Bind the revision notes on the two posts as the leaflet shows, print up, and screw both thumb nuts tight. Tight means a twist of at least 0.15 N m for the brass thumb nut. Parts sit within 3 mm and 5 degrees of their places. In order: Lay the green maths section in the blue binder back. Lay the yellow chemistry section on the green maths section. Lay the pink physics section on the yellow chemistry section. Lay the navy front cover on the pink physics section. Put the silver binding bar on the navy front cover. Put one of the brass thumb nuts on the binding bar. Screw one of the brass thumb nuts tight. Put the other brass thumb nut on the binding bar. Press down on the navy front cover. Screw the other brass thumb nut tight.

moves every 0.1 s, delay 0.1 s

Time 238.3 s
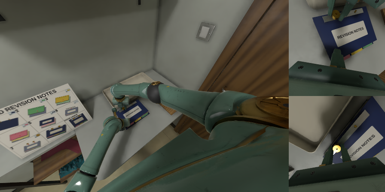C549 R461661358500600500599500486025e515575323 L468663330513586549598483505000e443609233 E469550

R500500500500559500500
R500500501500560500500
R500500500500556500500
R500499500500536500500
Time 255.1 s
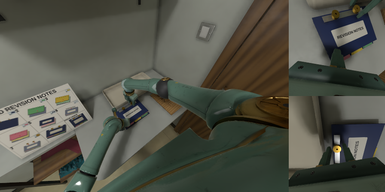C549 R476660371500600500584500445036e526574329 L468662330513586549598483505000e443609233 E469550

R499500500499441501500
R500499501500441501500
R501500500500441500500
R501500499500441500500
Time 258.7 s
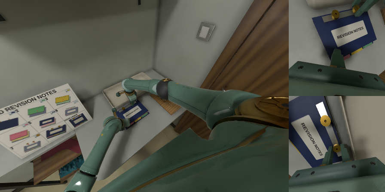C549 R476660371500600500457500590024e526575328 L468663330513586549598483505000e443609233 E469550

R500500500500559499500
R500500500501559500500
R500500501501560500500
R500500501501560500500
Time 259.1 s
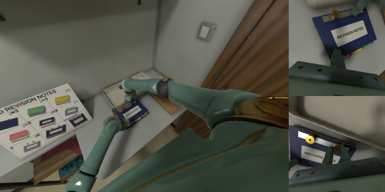C549 R476660371500600500541500591024e526575329 L468662330513586549598483505000e443609233 E469550

R500500501500559499500e498496500
R500500501500559500500
R500500501501559500500
R500500501501559499500
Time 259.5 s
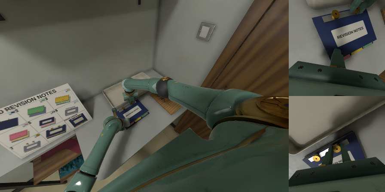C549 R476660371500600499596500527023e526574329 L468662330513586549598483505000e443609233 E469550

R500500501501560499500
R500500501501560499500
R500500501501559500500e500497501
R500499501501559500500
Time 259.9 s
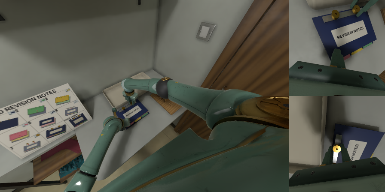C549 R476660371501600500582499443023e525574329 L468662330513586549598483505000e443609233 E469550

R500499501501559500500
R500499501501555500500
R500499501500535500500
R500499501500509500513
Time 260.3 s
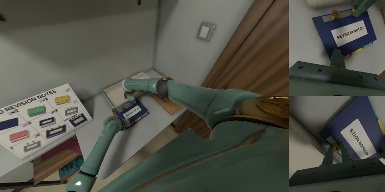C549 R476660371500600500515500401023e525574329 L468662330513586549598483505000e443609233 E469550

R500499501500478500500
R500500500500454500500
R500501499500443500500
R500500499500440500500e501499501
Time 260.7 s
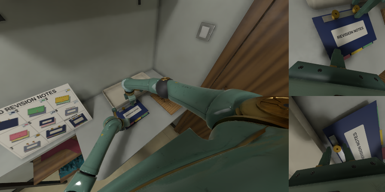C549 R476660371500600500552500415036e525574329 L468662330513586549598483505000e443609233 E469550

R501499500499440500500
R500499500499441500500
R500500499499441501500
R500500500499441501500
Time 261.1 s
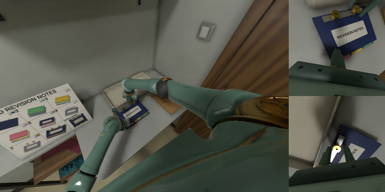C549 R476660371500600500599500486036e525574329 L468662330513586549598483505000e443609233 E469550

R501500501500441500500
R500500500500441500500
R500500500500441500500e499498501
R500500499499441500500
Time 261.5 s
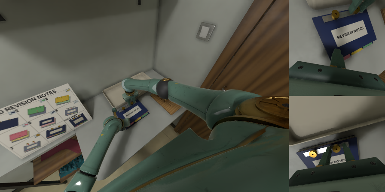C549 R476660371500600500574500567036e526575328 L468662330513586549598483505000e443609233 E469550

R500500500500441500500
R500500500500441501500
R500499500500440501500
R500500500499441500500
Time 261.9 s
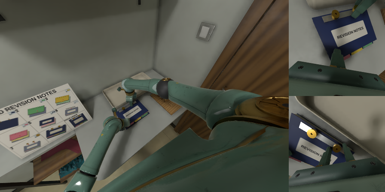C549 R476660371500600500496500600036e526575329 L468662330513586549598483505000e443609233 E469550

R500500500499441500500
R500500500500441500500e500498501
R500500500500441500500
R500500500500441501500
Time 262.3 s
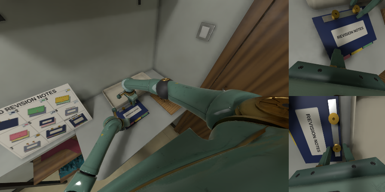C549 R476660371501600500421501561036e525575328 L468662330513586549598483505000e443609233 E469550

R500500500500441501500
R500500500500441501500
R500500500500440500500
R500500500500441500500
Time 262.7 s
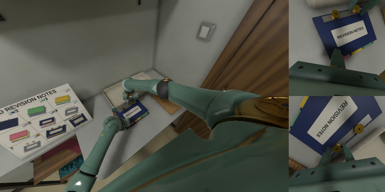C549 R476660371500600500402500478036e526575328 L468662330513586549598483505000e443609233 E469550

R500500500499441500500
R500500500499445500500e499497501
R500499500500465500500
R500499500500487500500
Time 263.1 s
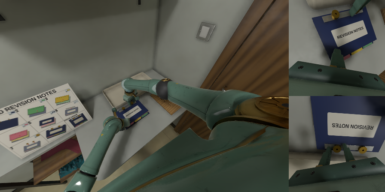C549 R476660371501600500449500414036e525575328 L468662330513586549598483505000e443609233 E469550

hold
hold
R500500500500525500463
R500500500501549500500
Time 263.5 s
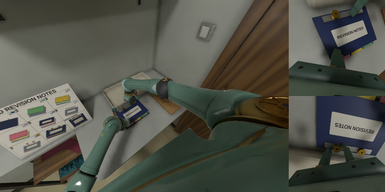C549 R476660371501600500450500414036e526575328 L468662330513586549598483505000e443609233 E469550

R500500500501558500500
R500500500500559500500
R500500500500559500500
R500500500501559499500e499497501
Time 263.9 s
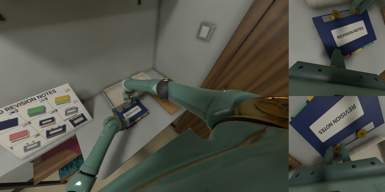C549 R476660371500600500402500481024e526575328 L468662330513586549598483505000e443609233 E469550

R500500500501559499500
R500500500500559499500
R500500500500559500500
R500500500501559500500
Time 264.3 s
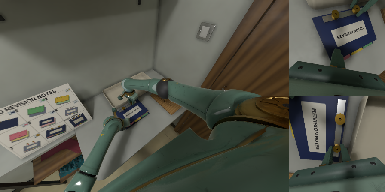C549 R476660371500600500422500563024e526575329 L468662330513586549598483505000e443609233 E469550

R500500500500559499500
R500500500500560500500e497497500
R500499500500560500500
R500499500500559500500
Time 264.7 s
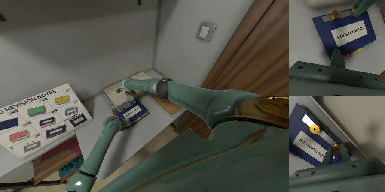C549 R476660371500600500499500600024e525575328 L468663330513586549598483505000e443609233 E469550

R500499500500559499500
R500499500500559499500
R500499500501559499500
R500499500501559500500e502498503
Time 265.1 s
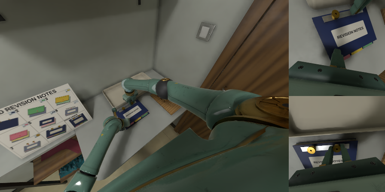C549 R476660371500600499576500565024e525575328 L468663330513586549598483505000e443609233 E469550

R500499500501559500500
R500499500500559500500
R500499501500559500500
R500499501500559499500
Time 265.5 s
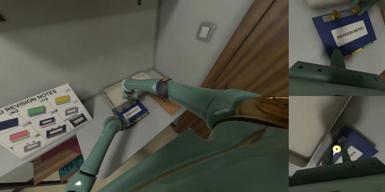C549 R476660371500600500599500484024e525574329 L468663330513586549598483505000e443609233 E469550

R500499501501559499500e500497502
R500499501501559499500
R500499501501559500500
R500499501501555500500
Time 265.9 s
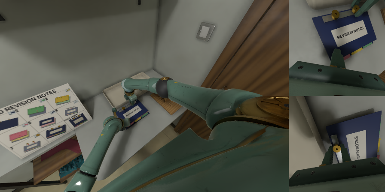C549 R476660371500600500551499414024e525574329 L468662330513586549598483505000e443609233 E469550

R500499501501535500500
R500499500500510500512
R500499500500478500500
R500499500500454500500
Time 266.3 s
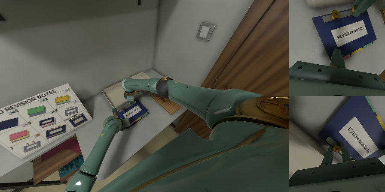C549 R476660371500600500517500401036e526574329 L468662330513586549598483505000e443609233 E469550

R500500500500443500500
R500500500500441500500e499498500
R500500500499440500500
R500500500499440500500
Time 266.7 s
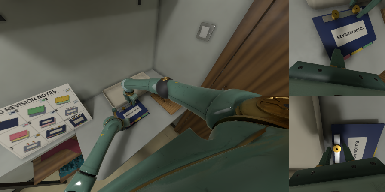C549 R476660371501600500584500446036e525574329 L468663330513586549598483505000e443609233 E469550

R500501499499441500500
R500500500500441501500
R500499500500441501500
R501499500499441500500
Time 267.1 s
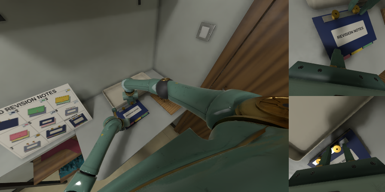C549 R476660371500600500595500530036e525575328 L468663330513586549598483505000e443609233 E469550

R501500500499441500500e498498501
R500500500500441500500
R500500500500441500500
R500500500499441500500
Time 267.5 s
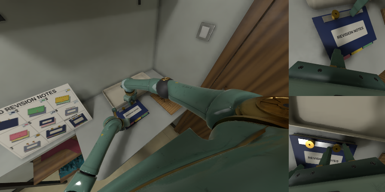C549 R476660371500600500538500592036e526574329 L468662330513586549598483505000e443609233 E469550

R500500500499441501500
R500500500500440501500
R500500500500440500500
R500500500500441500500
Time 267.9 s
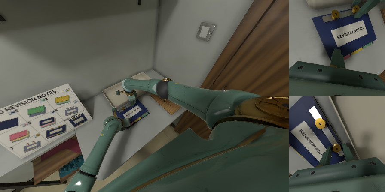C549 R476660371500600500453500588036e526575328 L468662330513586549598483505000e443609233 E469550

R500500500500441501500e501498502
R500500500500441501500
R500499500500441500500
R500500499500441500500
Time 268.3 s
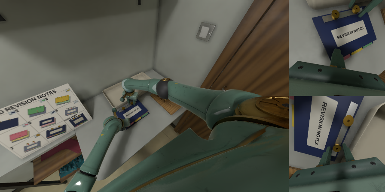C549 R476660371500600500402500521036e526575328 L468663330513586549598483505000e443609233 E469550

R500500500499441500500
R500500501499441500500
R499500500500441501500
R500500499500445501500
